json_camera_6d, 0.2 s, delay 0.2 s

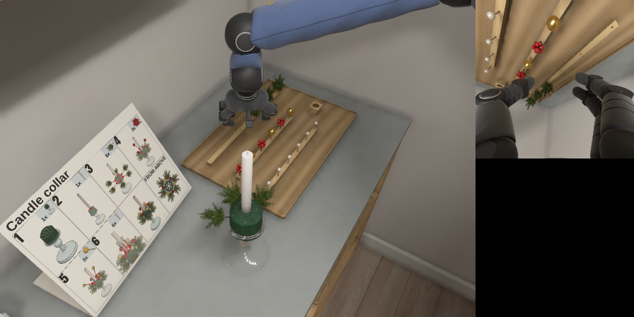R 28 -120 1158, 3 27 96, -100 2 3, 72, tips 0 -48 177, 15 47 178, -15 46 178. Base. Camera 898, 0 -68 -73
{"arm": {"position": [0.028, -0.120, 1.158], "rotation": [0.013, 0.963, -0.270, -0.999, 0.021, 0.029], "gripper": 0.072, "thumb": [0.000, -0.048, 0.177], "index": [0.015, 0.047, 0.178], "middle": [-0.015, 0.046, 0.178]}, "base": [0.000, 0.000, 0.000]}

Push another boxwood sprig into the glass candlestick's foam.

{"arm": {"position": [0.040, -0.150, 1.224], "rotation": [-0.121, 0.983, 0.140, -0.979, -0.142, 0.149], "gripper": 0.073, "thumb": [0.000, -0.048, 0.176], "index": [0.015, 0.047, 0.178], "middle": [-0.015, 0.047, 0.178]}, "base": [0.000, 0.000, 0.000]}
